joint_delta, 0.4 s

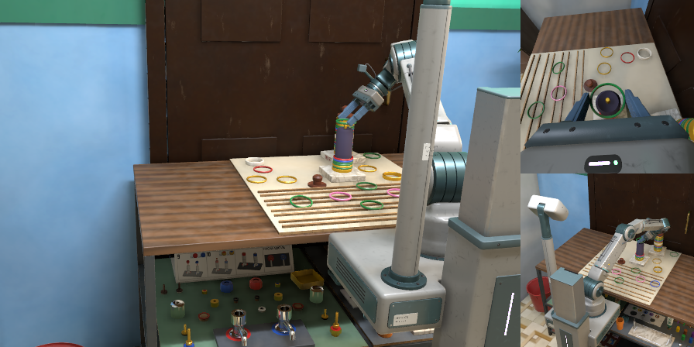R joints 8 50 -17 58 54 93 61, 693 -23 203, 0 71 -71, 100 1 1, 65. Torso joints 445. Base. Camera -997 682 599, 92 -23 -31, -23 -97 3

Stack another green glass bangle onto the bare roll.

R498503501508500492493494 B500500500
